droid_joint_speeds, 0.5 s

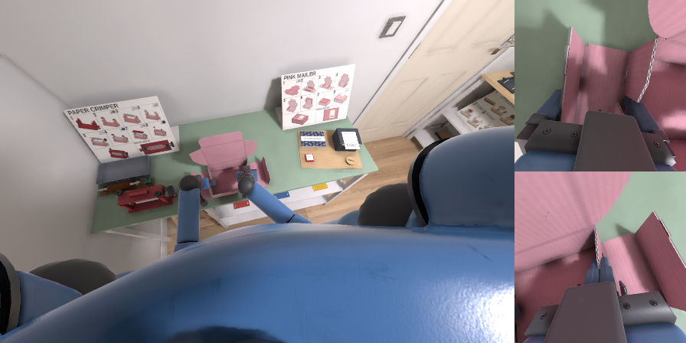R joints -35 -4 90 -34 -57 55, 497 -54 839, 67 -11 -74, -15 -99 0, 6. L joints -5 -6 96 0 -70 6, 470 182 818, 34 -3 -94, 1 -100 3, 94. Torso joints 764. Base. Camera 89 -14 1668, 42 -10 -90, -22 -97 0

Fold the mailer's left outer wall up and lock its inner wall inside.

[0.00, 0.00, 0.00, 0.00, 0.00, 0.00, 1.00, -0.08, 0.01, -0.02, -0.03, 0.01, 0.08, 0.00, 0.000, 0.000, 0.000, 0.000]
